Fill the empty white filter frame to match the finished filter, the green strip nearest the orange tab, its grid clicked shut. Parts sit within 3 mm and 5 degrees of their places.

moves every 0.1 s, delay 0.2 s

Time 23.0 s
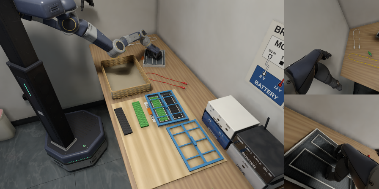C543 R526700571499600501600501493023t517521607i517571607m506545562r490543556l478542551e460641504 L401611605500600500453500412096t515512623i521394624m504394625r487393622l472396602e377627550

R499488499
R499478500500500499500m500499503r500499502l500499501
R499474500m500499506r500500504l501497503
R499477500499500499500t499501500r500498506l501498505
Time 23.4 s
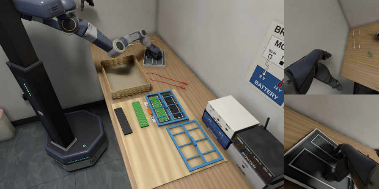C543 R526699571499600501600501493026t517519607i517574607m506545562r490543556l478542551e460641504 L401612606500600500453500412096t515512623i521394624m504394625r487393622l472396602e377627550

R499486500i499500501m500500506r500499503
Rm500500506r500500502l500500502
Rm500499505r500500502l500500502
hold
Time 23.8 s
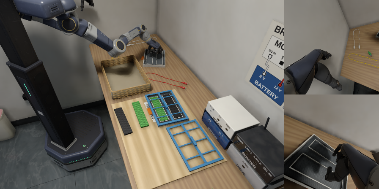C543 R526690571500600500600500493025t517520607i517574607m506544569r490541562l479539555e461639503 L401611605500600500453500412096t515512623i521394624m504394625r487393622l472396602e377627550

R498499499m500500501
Rt501498504i500503505m500500505r500499501l500500502
Rt501490512i501513514m499505522r500499501
Rt502479516i503524516m499526543r500500502
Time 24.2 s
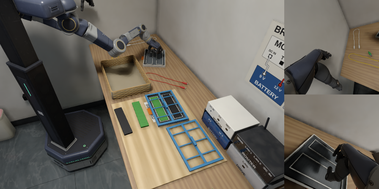C543 R526690572500600500600500493024t516520607i516574608m506543574r490541563l478539557e461639503 L401611605500600500453500412096t515512623i521394624m504394625r487393622l472396602e377627550

Rt498473511i505525509m500552544r500500502l501500501
Rt500479505i505513503m501555527
Rt499489500i505506499m501534507
Rt499495500i503503500m501517500
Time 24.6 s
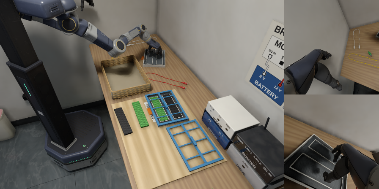C543 R526690571500600500600500493069t518500623i519599625m505567618r490541565l478539559e461639503 L401611605500600500453500412096t515512623i521394624m504394625r487393622l472396602e377627550

hold
hold
R499497499t499503501i500498501m500497500
R498487497t499501501i500498501m500498500e505495497
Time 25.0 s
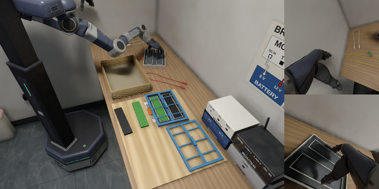C543 R526690571500600500600500493096t516488623i524605624m506605626r490541566l479539560e461639503 L401611605500600500453500412096t515512623i521394624m504394625r487393622l472396602e377627550

R497478492t499510502i500492502m500497500
R495479477500499500500t500516501i500487501m500490500
R492485461500497500500t500514501i500489500m500489500
R490488451500496500500t500510500i500492499m500489500
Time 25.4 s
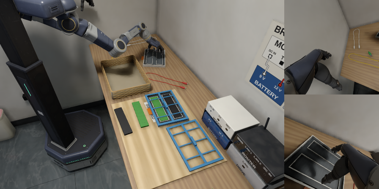C543 R526685570500600500600500493096t515491624i524602625m506604626r490541566l479539560e463638501 L401611606500600500453500412096t515512623i521394624m504394625r487393622l472396602e377627550

R489490448500496500500t500510500i500491500m500488500e484516457
R489490448500497500500t500505500i500490500m500488500e481514459
R489490449500497500500t500504500i500496500m500495500e478514463
R489491449500496500500t500503500i500496500m500496500e475513467
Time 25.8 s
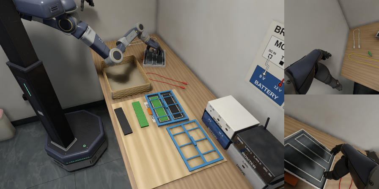C543 R522680551501600500600499498066t515508625i523588626m506589626r490541566l479539560e457646483 L401611605500600500453500412096t515512623i521394624m504394625r487393622l472396602e377627550

R489491449499496500500i500499500e473511470
R489490449499496500500t500501500i500498500e472509474
R489490449500496501500t500501500m500498500e470510479
R489491449500497501500t500506499i500496499m500496499r500500498l500500498e466514491
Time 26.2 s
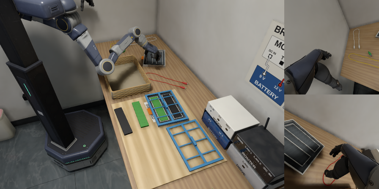C543 R518676528501600500600499504054t515513625i523581626m506582626r490541566l479539560e445652468 L401611605500600500453500412096t515512623i521394624m504394625r487393622l472396602e377627550

R490493449500497500500t500500499i500499500m500499500r500499500l500501500e463518505
R490495449500496500500t500499500m500501500r500500501l500500501e465518514
R489498448499496500500r500500501l500500501e470515518
R489499447499496500500e477511518
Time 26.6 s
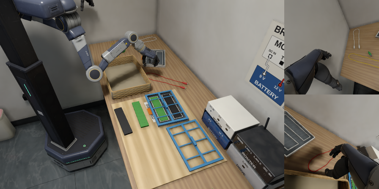C543 R513672506501600501600499509047t515516624i523579625m506579625r490540565l479539559e430658464 L401611605500600500453500412096t515512623i521394624m504394625r487393622l472396602e377627550

R489500447499496500500e485508516
R489500448499496500500e492505513
R489501448500496500500e498503509
R489504449500496500500e501501507
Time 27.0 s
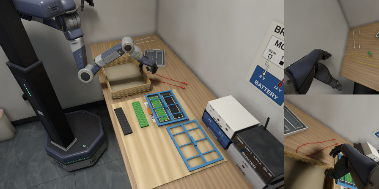C543 R509672483501600501599499515052t515514625i523580626m506580625r490540566l478539560e419663471 L401612606500600500453500412096t515512623i521394624m504394625r487393622l472396602e377627550

R489509449499497500500e504500506
R490512449499497500500e507499504
R490514450499496500500e511498501
R490514450500496500500e514497499
